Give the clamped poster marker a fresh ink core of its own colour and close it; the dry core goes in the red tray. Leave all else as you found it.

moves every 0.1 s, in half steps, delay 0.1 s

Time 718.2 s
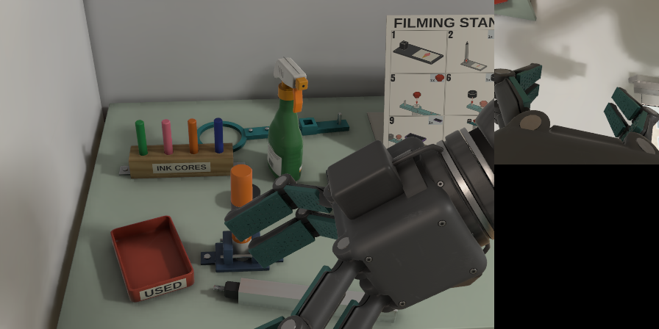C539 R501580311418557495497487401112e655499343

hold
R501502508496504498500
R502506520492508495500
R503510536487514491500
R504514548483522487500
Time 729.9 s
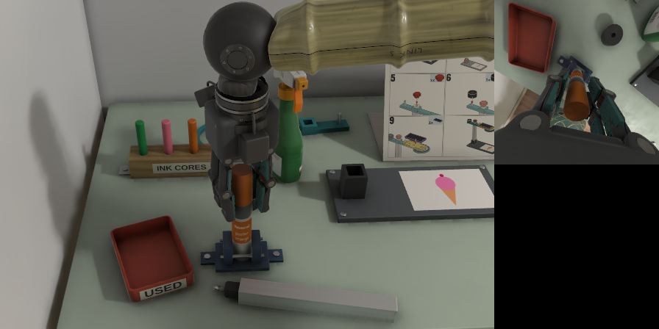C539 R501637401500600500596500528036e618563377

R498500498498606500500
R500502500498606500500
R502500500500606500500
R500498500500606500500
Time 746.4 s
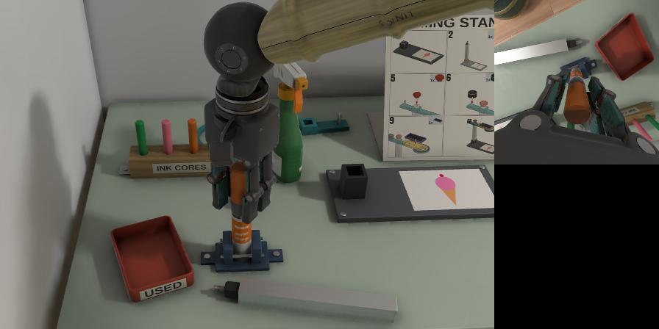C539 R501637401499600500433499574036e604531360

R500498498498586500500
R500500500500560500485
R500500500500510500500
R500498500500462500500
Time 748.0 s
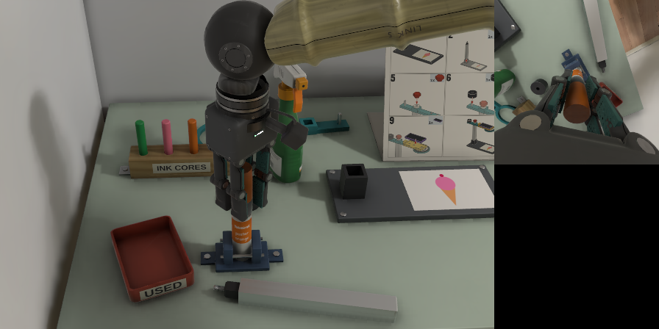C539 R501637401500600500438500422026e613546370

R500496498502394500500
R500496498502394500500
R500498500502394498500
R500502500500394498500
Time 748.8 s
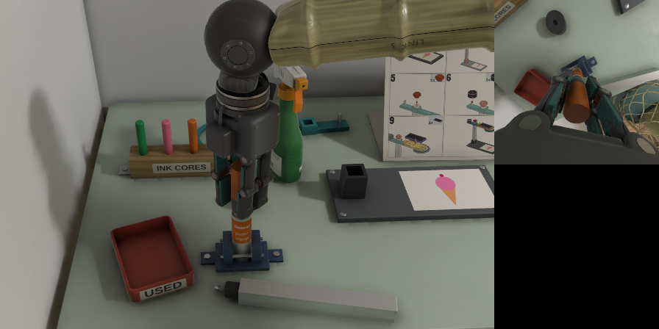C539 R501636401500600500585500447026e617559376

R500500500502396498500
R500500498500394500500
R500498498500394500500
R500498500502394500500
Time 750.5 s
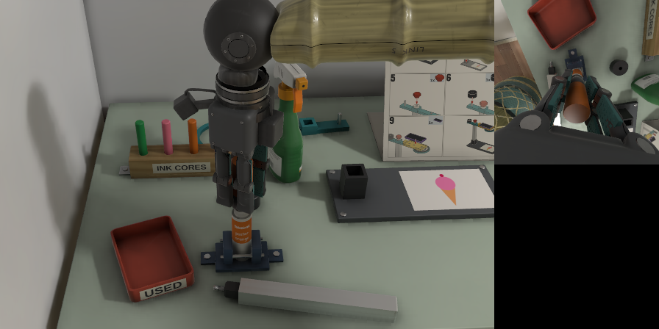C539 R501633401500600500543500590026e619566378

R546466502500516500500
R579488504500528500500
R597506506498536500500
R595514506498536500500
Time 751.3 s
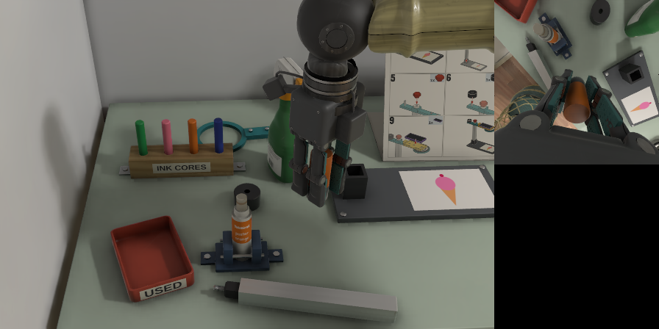C539 R528634402500600500574500567026e646563380

R512582499500514500500
R508576499500512500500
R504560500
R500540500
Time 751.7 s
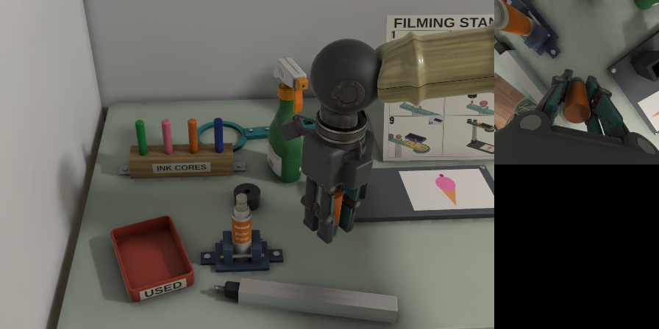C539 R532653403500600500582500557026e648572382

R498518500
hold
hold
hold
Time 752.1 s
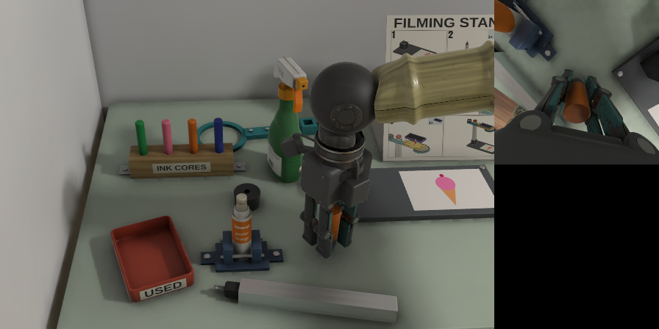C539 R532657403500600500582500557026e648573382

R500502500
R500506500
R500510500
R500510498
R500510498
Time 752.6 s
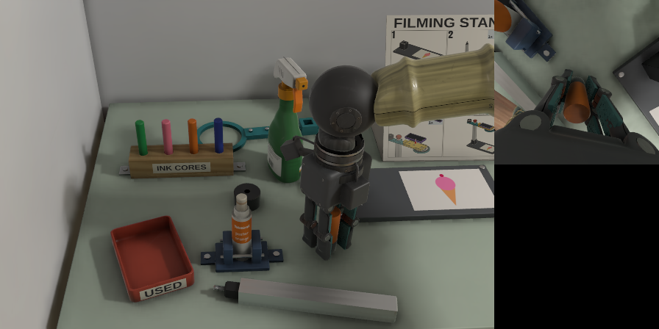C539 R532658403500600500582500557026e647573382

R500510500
R500510500
R500510500
R500510500
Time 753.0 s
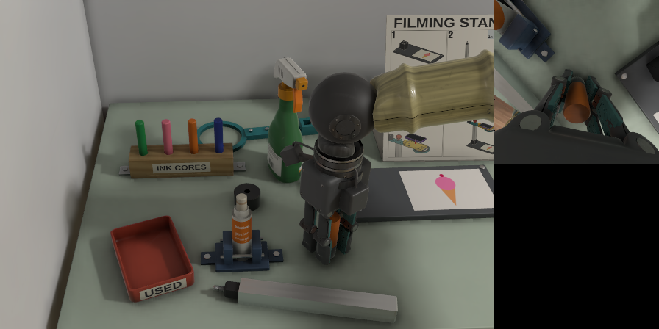C539 R532661403500600500582500557026e647575382

R500508500
R500500500
hold
hold
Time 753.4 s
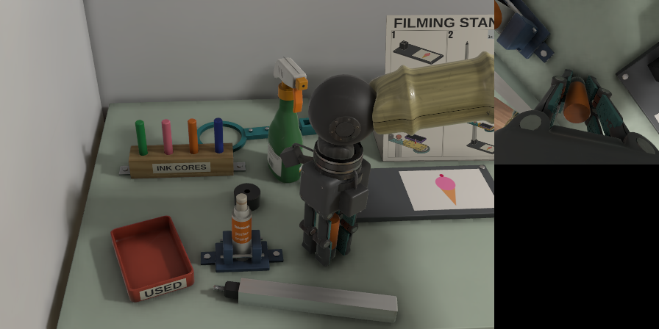C539 R532661403500600500582500557026e647575382

hold
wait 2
R500500498500500500519
hold
hold
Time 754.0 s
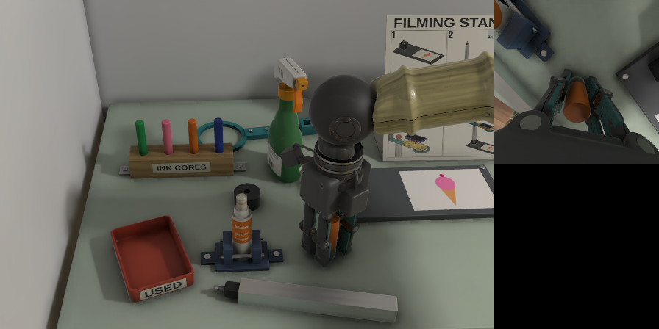C539 R532661403500600500582500557038e647575382

hold
R500492500
R500480500
R500460500
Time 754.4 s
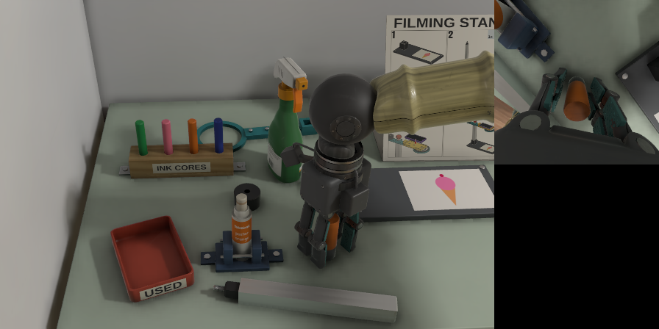C539 R532660403500600500582500557045e647575382

R500438500
R498420500
R500406498
R494404496502504500497
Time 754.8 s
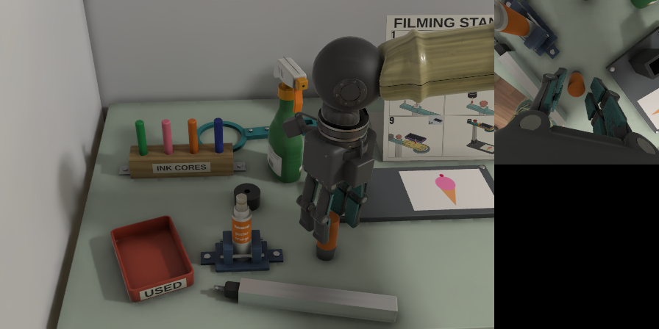C539 R532646403500600500582500557045e648569381

R480414496510510501497
R463438493516516503496
R451466490522522502500
R447488488524526504500
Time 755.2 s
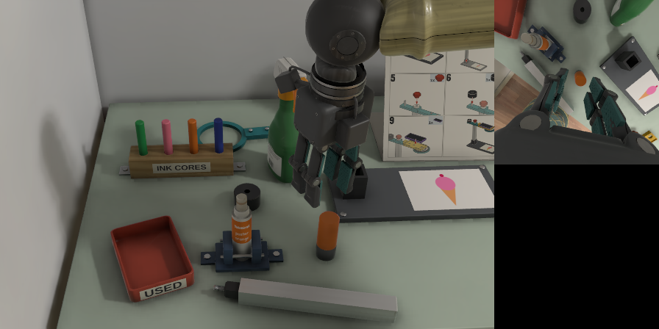C539 R527630402499600509587497549041e646558379

R445500488527526508500
R445502488527526508496e451484492
R445504488525524510500e447486492
R445504488525524512500e447482488
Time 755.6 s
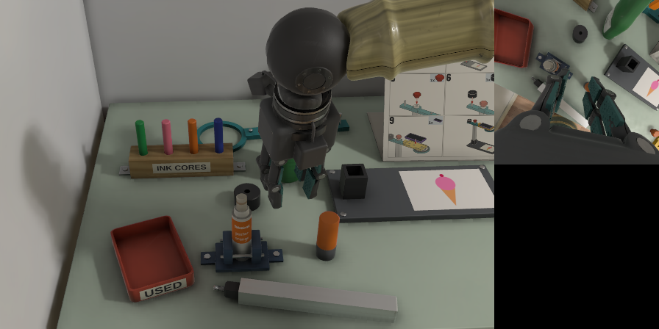C539 R515630399498596528595493530037e636552377

R447502488527524512500e445482486
R451502488523522512497
R461502491517516511500
R475502494513510507500
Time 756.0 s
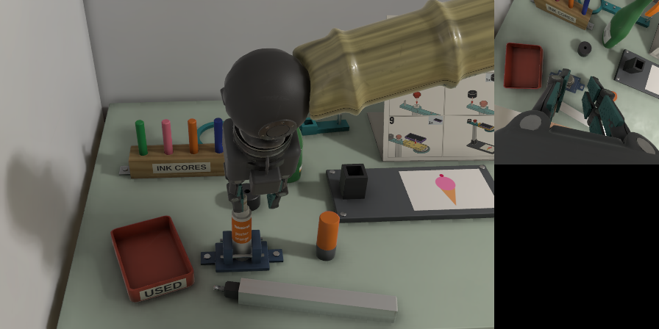C539 R504630397496589545599498512034e624549374

R488500497
R494500498504502502500
hold
hold
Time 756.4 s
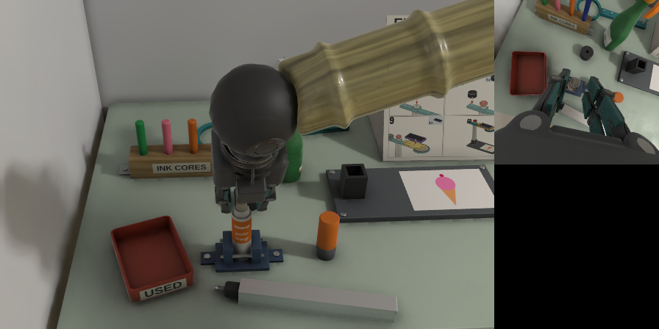C539 R501631397496587550600500509034e620548373

hold
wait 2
R498514500500500500496
R498530500500500500492
R500534500
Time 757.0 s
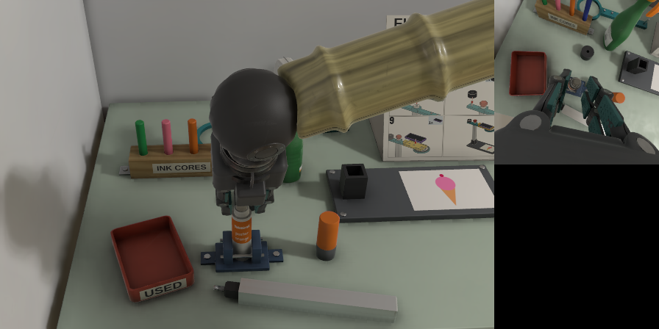C539 R501632397496586550600500509025e619548373

R500526498
R500516498
R500510500
hold
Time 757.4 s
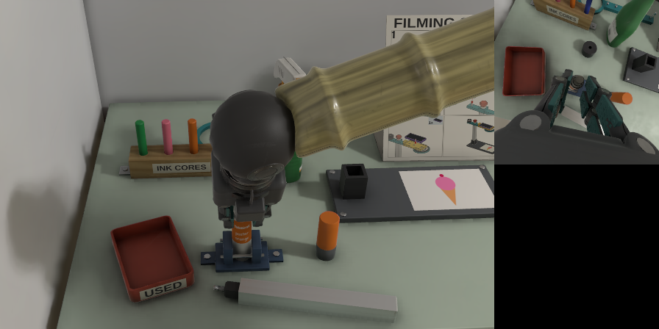C539 R501638397496586550600500509026e618551374

R500500500
R500500500500500500485
hold
hold
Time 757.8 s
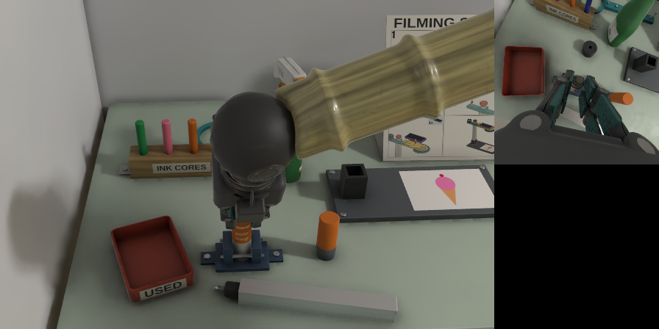C539 R501638397496586550600500509014e618551374

hold
R498496498
R500484498
R500468500
R500450500
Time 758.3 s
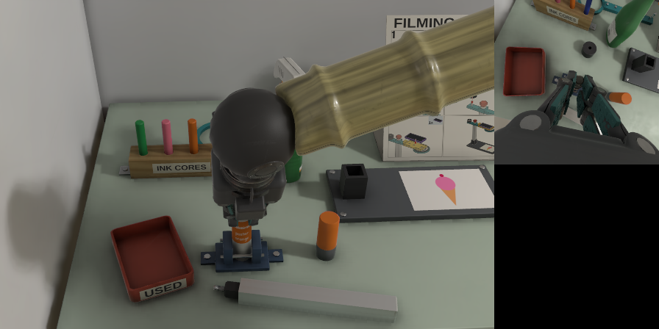C539 R501635397496586550600500509013e619550373

R500438498
R500432498
R498432500498502500500e509474491
R494436502494502500500e508484495
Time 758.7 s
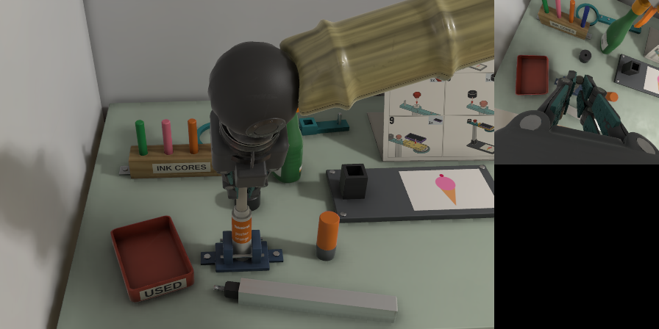C539 R501623396496587550600500509013e620544372

R488444505488504503500
R481474508478506506500
R471504510469508509500
R467522513465510511500
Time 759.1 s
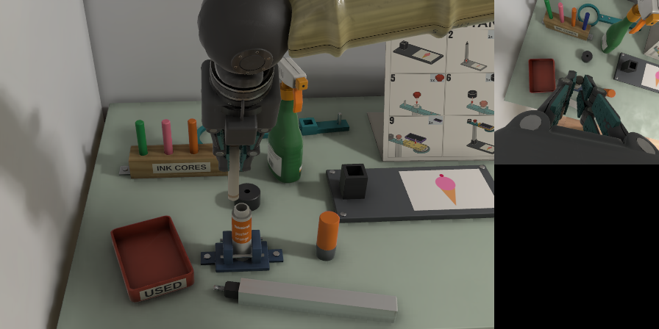C539 R498614397495592539600504505013e621543371

R467522513465510509500
R469520511465510509500
R469522511465510509500
R469522513464510507500
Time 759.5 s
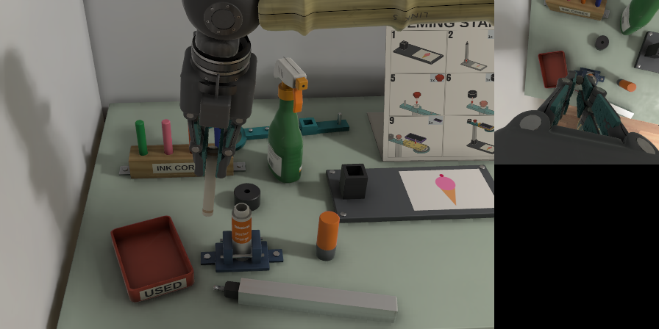C539 R490619400490599510599511494013e615557375

R467520511464510507500
R467522509464510505500
R467522511464510505500
R467520511464510505500
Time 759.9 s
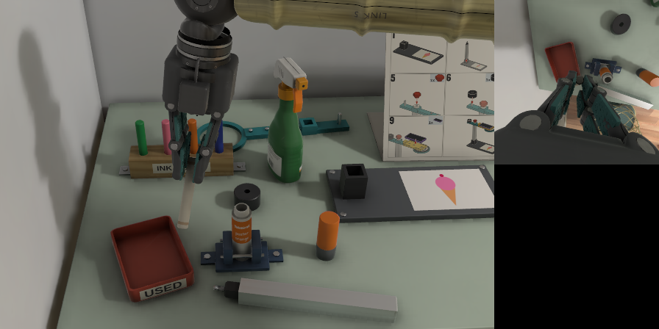C539 R484623402487598487598511484013e608566375

R469520511464510503500
R469520511464508503500
R467524511464508503500
R467532511464510501500
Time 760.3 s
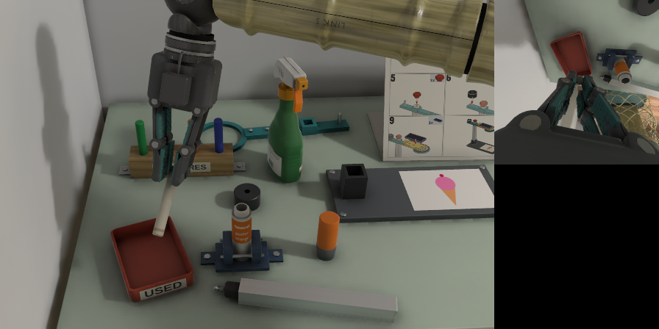C539 R477627405483591461597508475013e596578373

R467542511466510499500
R475558508474506498500
R482568505482504499500
R490556503490502501500
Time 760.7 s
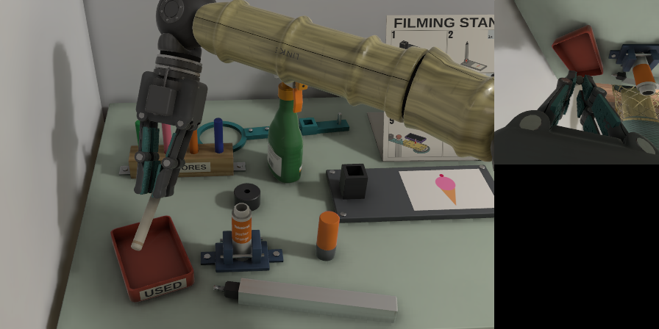C539 R471640407480578441595500468013e574593363

R496536500
R500516500
R500508500
hold
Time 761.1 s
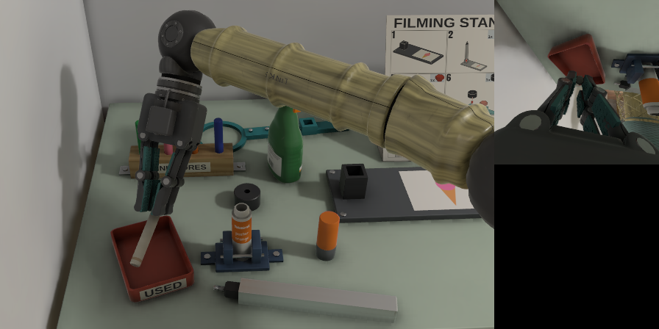C539 R470645407480578440595500468013e571596361

hold
hold
hold
R500500500
R502504496
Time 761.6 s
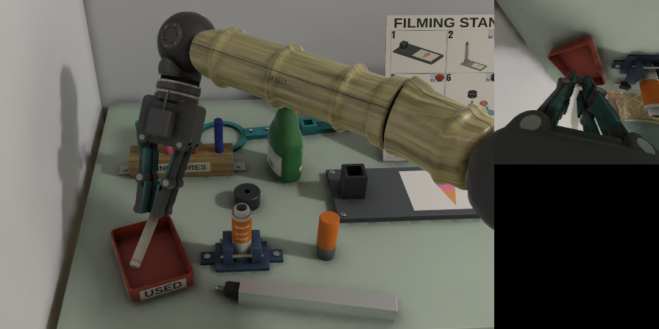C539 R470645407480578440595500468013e571596361

R503512490
R505520490
R504524494
R502524498
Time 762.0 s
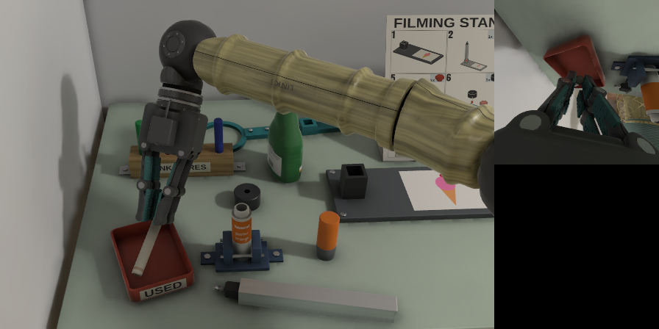C539 R471649405480578440595500468013e575598364

R500520500
R500516500
R500510498
R500504500500500500508
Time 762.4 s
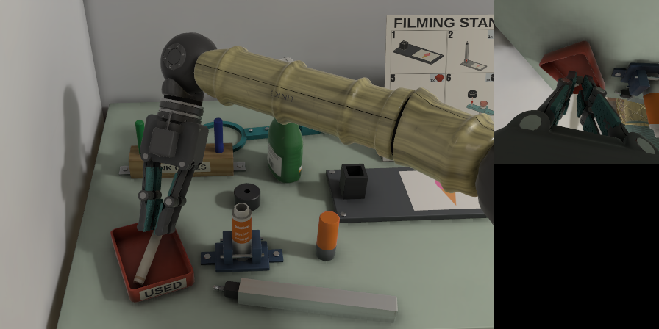C539 R471653405480578440595500468013e575600364

hold
hold
hold
hold
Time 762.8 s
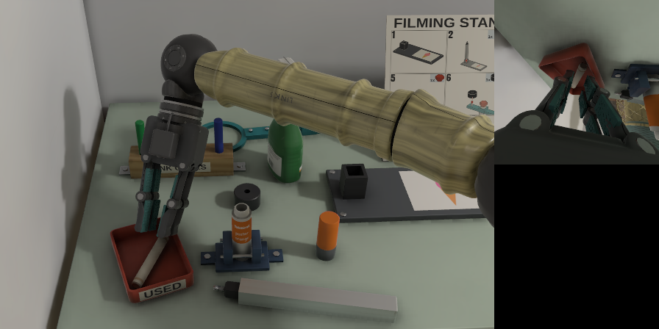C539 R471653405480578440595500468022e575601363

hold
hold
R500486498
R500468500
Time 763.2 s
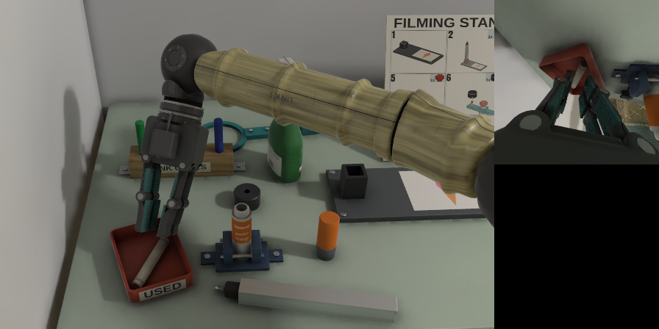C539 R471653405480578440595500468022e575601363

R502442504504498500500
R503426512510498501500
R508426523520494502500
R511438537528490504500
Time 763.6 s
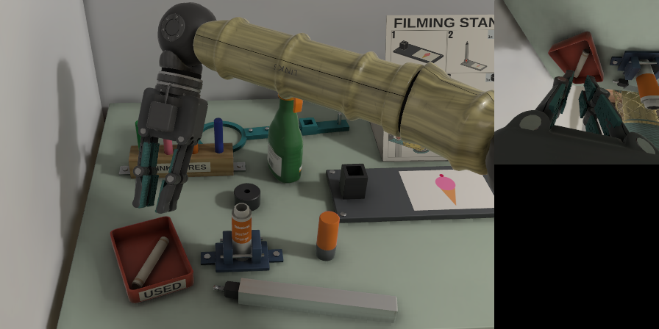C539 R471640407480581444595502469022e577594365

R511458541532488503500
R512476543534488503503
R512488545536488503500
R512494545536488501500
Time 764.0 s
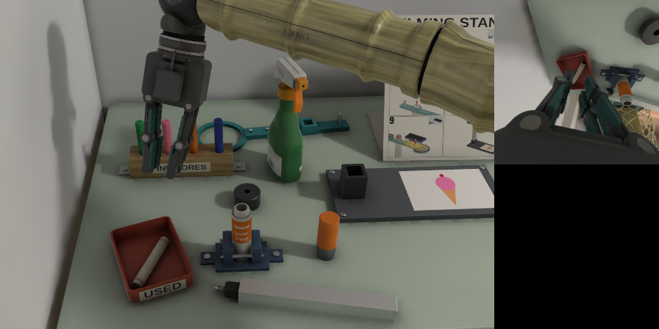C539 R474632416482591464597511480025e581584367

R512496545536486499500
R512498545536486499500
R512496545536486499500
R514496545536486497500
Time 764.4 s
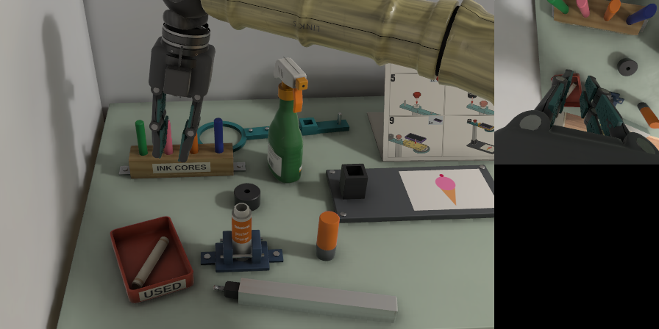C539 R476632426484598488599515493025e586578369

R514496545536486497503
R512496543536486495500
R512496543534486495500
R512496543534486493500
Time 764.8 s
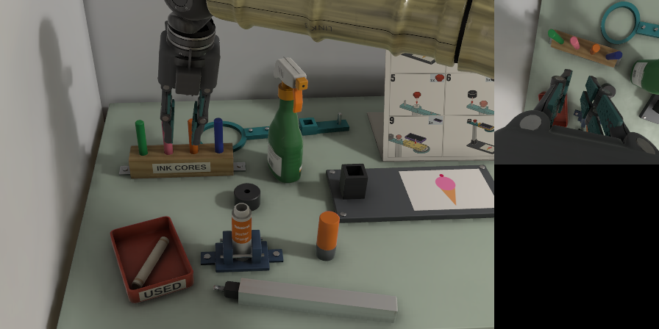C539 R479631436487598512599512508028e591573370

R514496545536488493500
R511496541534488493500
R509496533526490494500
R506496524520492494500
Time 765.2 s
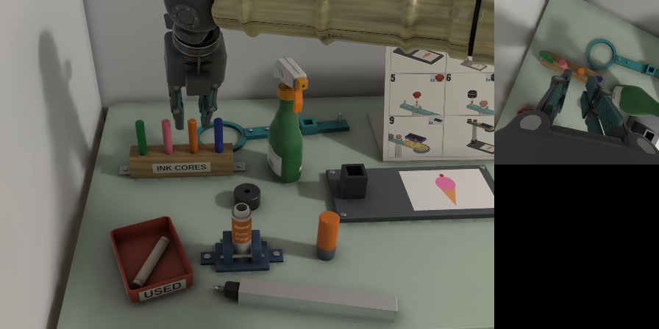C539 R482630446490593536598503520028e595568371

R503498512512496497500
R502498506506498498500
hold
hold
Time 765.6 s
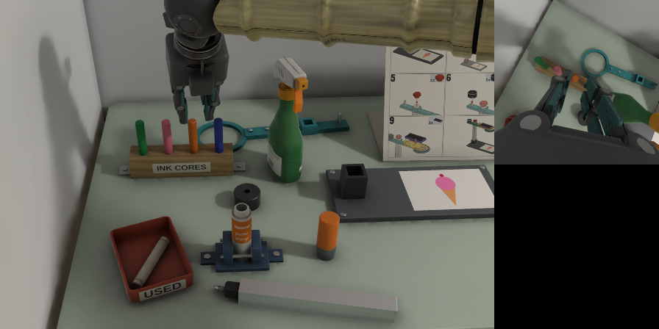C539 R482630448491591541597500522028e595567371

hold
R498514502
R496528506
R496542506
R498544504
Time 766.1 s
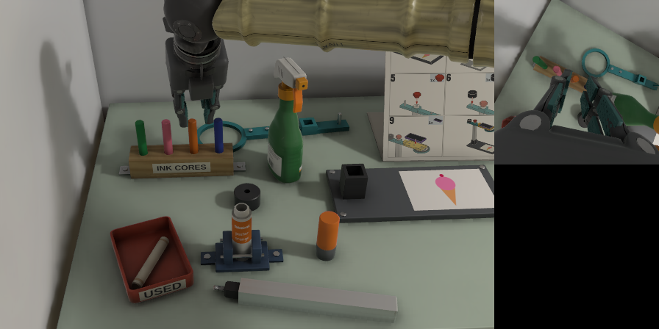C539 R482633449491591541597499522028e594569371

R498538502
R498528500
R498516498
R500506498
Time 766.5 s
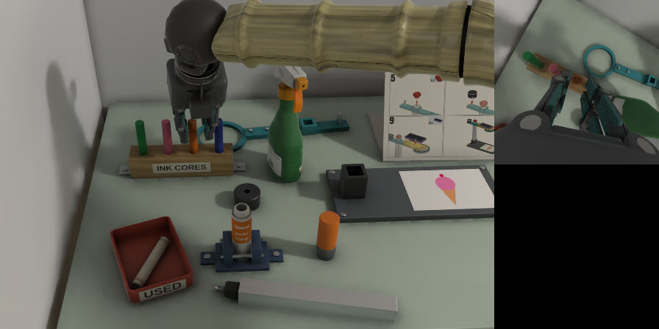C539 R482642450491591541597499522028e593573371

R500502500
R500502500
hold
hold
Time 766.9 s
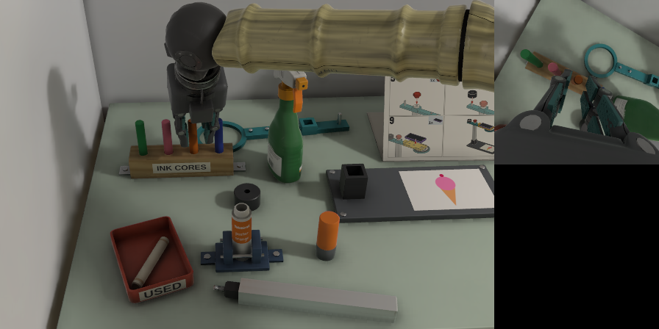C539 R482643449491591541597500522028e593574371

hold
hold
R498498500500500500494
R498498500500500500483
R498500498
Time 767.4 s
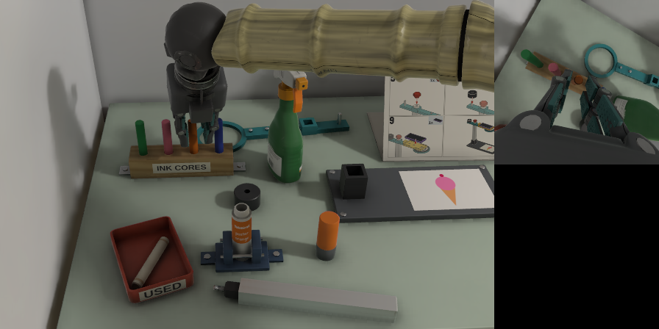C539 R481643449491591541597500522014e593574371

hold
hold
R500498500
R500484500
R500468500
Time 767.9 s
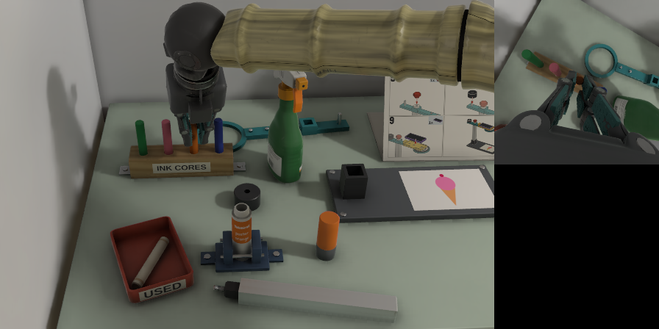C539 R481642449491591541597500522013e593573371

R500448498
R500436498
R500422500
R502410496
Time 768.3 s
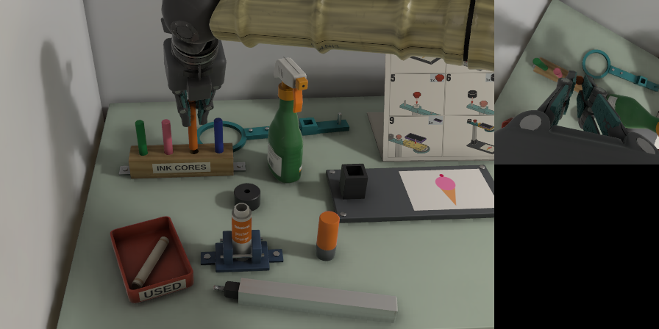C539 R481631449491591541597500522013e593569371

R512410471
R523424442
R533454417
R538480403
